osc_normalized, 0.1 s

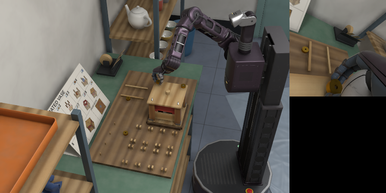R 483 -4 191, 0 0 -100, 64 -76 0, 23, tips 14 23 104, 20 57 105, 5 58 105, -8 36 47, -18 35 42. Base. Camera 490 1536 1468, 3 -74 -67, -100 -1 -4

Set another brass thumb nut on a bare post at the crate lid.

[-0.001, -0.005, -0.002, 0.003, 0.001, 0.244, 0.25, 0.000, 0.000, 0.000, 0.000, 0.000, 0.000, 0.000, 0.000, 0.000, 0.000, 0.000, 0.000, 0.000, 0.000, 0.000, 0.000, 0.000, 0.000]
